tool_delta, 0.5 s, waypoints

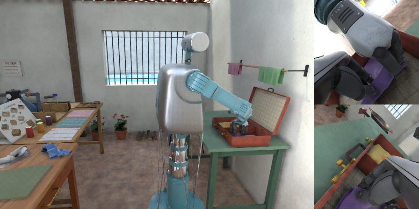R 599 620 1342, 0 100 0, -8 0 100, 3, tips 15 32 125, 22 50 126, 5 52 126. L 673 621 1348, 0 100 0, -8 0 100, 1, tips 16 -33 125, 22 -50 126, 4 -48 126. Base. Camera 682, 0 27 96, 100 0 0

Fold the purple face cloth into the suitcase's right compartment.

R501508510500500498497t503532487i496479490m500489494 L501508510499501498499t503469486i496521490m501510495 B500501500
